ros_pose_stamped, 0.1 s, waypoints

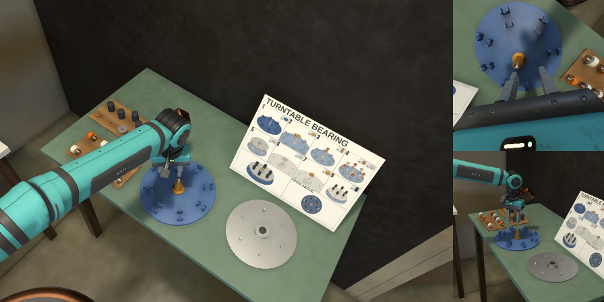R 678 -10 908, 0 0 -100, -71 70 0, 43. Camera 246 -393 1847, 53 26 -81, 60 -79 14
pose: {position: {x: 0.6782, y: -0.0099, z: 0.9082}, orientation: {x: -0.384, y: 0.923, z: 0.000, w: 0.001}}
gripper: {position: 0.0425}

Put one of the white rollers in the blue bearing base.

pose: {position: {x: 0.6140, y: 0.0919, z: 0.9182}, orientation: {x: -0.629, y: 0.778, z: -0.002, w: 0.001}}
gripper: {position: 0.0424}
